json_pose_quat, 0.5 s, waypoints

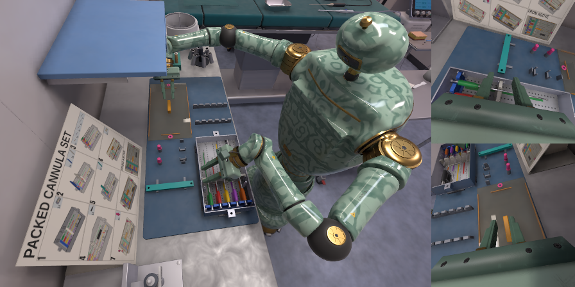R 595 -370 90, 15 69 -71, 98 -20 0, 26. L 563 37 82, 73 -14 -67, -20 -98 -1, 40. Base. Camera 698 327 727, -27 -51 -82, -93 36 9
{"right": {"position": [0.595, -0.370, 0.090], "rotation": [0.241, -0.716, -0.583, -0.298], "gripper": 0.026}, "left": {"position": [0.563, 0.037, 0.082], "rotation": [0.037, 0.909, -0.091, 0.404], "gripper": 0.040}, "base": [0.000, 0.000, 0.000]}

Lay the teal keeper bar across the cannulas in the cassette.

{"right": {"position": [0.596, -0.370, 0.089], "rotation": [0.242, -0.715, -0.585, -0.297]}, "left": {"position": [0.679, 0.015, 0.055], "rotation": [0.046, 0.907, -0.095, 0.407]}}
